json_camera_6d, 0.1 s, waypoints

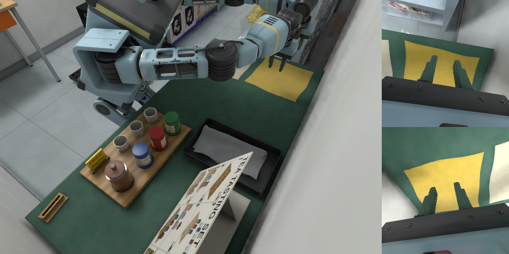R 363 -259 955, 13 52 84, -81 -44 39, 36. L 492 -388 1065, 19 45 87, 80 44 -40, 34. Base. Camera 729, -4 -62 -78
{"right": {"position": [0.363, -0.259, 0.955], "rotation": [-0.579, 0.728, -0.366, -0.806, -0.442, 0.394], "gripper": 0.036}, "left": {"position": [0.492, -0.388, 1.065], "rotation": [0.565, -0.779, 0.273, 0.803, 0.441, -0.401], "gripper": 0.034}, "base": [0.000, 0.000, 0.000]}

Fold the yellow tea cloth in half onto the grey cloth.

{"right": {"position": [0.363, -0.246, 0.967], "rotation": [-0.580, 0.728, -0.367, -0.805, -0.443, 0.394], "gripper": 0.036}, "left": {"position": [0.494, -0.377, 1.076], "rotation": [0.565, -0.779, 0.273, 0.803, 0.442, -0.401], "gripper": 0.034}, "base": [0.000, 0.000, 0.001]}
